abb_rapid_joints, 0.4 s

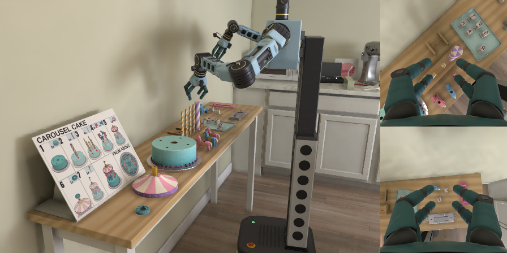R joints -21 70 37 123 -115 87 -57, 447 -454 1243, 48 -13 -87, -26 -97 0, 34, tips 19 -25 131, 19 25 131, -19 25 131, -19 -25 131. L joints 38 52 -51 117 -117 69 -93, 466 122 1102, 28 -40 -87, -82 -57 0, 44, tips 19 30 131, 19 -30 131, -19 -30 131, -19 30 131. Torso joints 914. Base. Camera 80 1880 1483, 22 -93 -29, -97 -23 0
T_ROB_R: MoveAbsJ [-21.0,70.3,37.3,122.7,-115.4,87.3,-57.0], vmax, fine, tool0;
T_ROB_R: g_MoveTo 34.0;
T_ROB_R: Set_thumb [18.6,-25.1,131.2];
T_ROB_R: Set_index [18.6,25.0,131.4];
T_ROB_R: Set_middle [-18.6,25.0,131.4];
T_ROB_R: Set_ring [-18.6,-25.1,131.4];
T_ROB_L: MoveAbsJ [37.6,51.8,-50.5,117.3,-117.4,68.8,-92.8], vmax, fine, tool0;
T_ROB_L: g_MoveTo 44.3;
T_ROB_L: Set_thumb [18.6,30.4,130.7];
T_ROB_L: Set_index [18.6,-30.1,131.4];
T_ROB_L: Set_middle [-18.6,-30.1,131.4];
T_ROB_L: Set_ring [-18.6,30.1,131.4];
Set_torso [914.1];
Set_base [0.0,0.0,0.0];

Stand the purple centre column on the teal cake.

T_ROB_R: MoveAbsJ [-20.9,70.3,37.4,123.0,-115.5,87.5,-56.7], vmax, fine, tool0;
T_ROB_R: g_MoveTo 34.4;
T_ROB_R: Set_thumb [18.6,-25.4,131.3];
T_ROB_R: Set_index [18.6,25.4,131.4];
T_ROB_R: Set_middle [-18.6,25.4,131.4];
T_ROB_R: Set_ring [-18.6,-25.4,131.4];
T_ROB_L: MoveAbsJ [37.4,52.1,-50.4,117.5,-117.2,68.6,-92.9], vmax, fine, tool0;
T_ROB_L: g_MoveTo 44.7;
T_ROB_L: Set_thumb [18.6,30.6,130.4];
T_ROB_L: Set_index [18.6,-30.0,131.5];
T_ROB_L: Set_middle [-18.6,-30.0,131.5];
T_ROB_L: Set_ring [-18.6,30.0,131.5];
Set_base [9.3,-74.8,3.2];
